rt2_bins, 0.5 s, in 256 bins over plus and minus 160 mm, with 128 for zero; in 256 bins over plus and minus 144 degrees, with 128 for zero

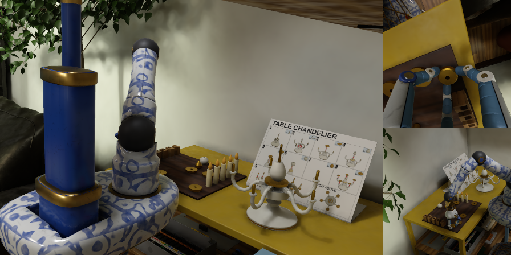R 386 360 37, 0 0 -100, 77 63 0, 34, tips 0 -25 146, 23 13 146, -21 12 146. Base. Camera -631 -772 582, 75 62 -25, 65 -76 7

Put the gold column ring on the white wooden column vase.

0 151 61 160 128 128 133 219 128 128 128 128 128 128 128 128 128 128 128 128
